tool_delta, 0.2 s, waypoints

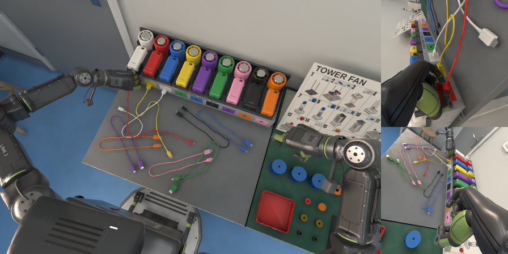R 294 729 169, 0 100 1, -80 -1 60, 26, tips 16 19 106, 16 75 108, 6 44 74, -10 40 66, -21 39 60. L -227 917 512, 28 72 63, -92 2 39, 5, tips 18 -32 106, 20 -60 107, 7 -45 63, -10 -43 56, -22 -42 51. Base. Camera 951, 1 95 32, 100 -1 0

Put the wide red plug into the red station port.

R500500500500500500499t500500500i500500500m500500499r500500500l500500500 L498501504497494498495t501480489i502519488m500501501r500500500l500500500 B500500500
